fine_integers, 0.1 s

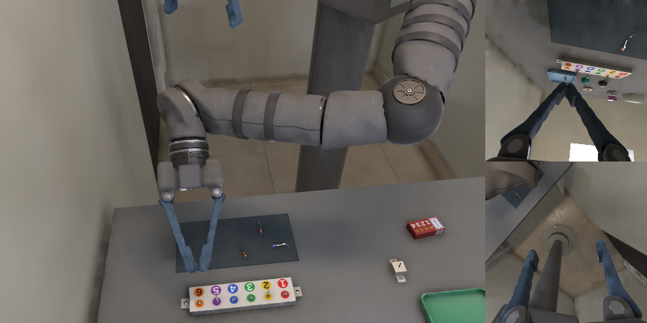R 416 0 313, 0 0 -100, 45 -89 0, 124. L 648 313 82, 40 67 -63, -86 51 0, 0. Camera 806 644 639, -44 -58 -69, -80 60 0
41601,-29,31327,-30548,-7264,2,12400,64824,31319,8169,-11482,20081,5416,0

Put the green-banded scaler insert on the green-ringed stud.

41598,-28,31329,-30557,-7268,2,12400,63417,33582,8048,-10398,18206,6403,0
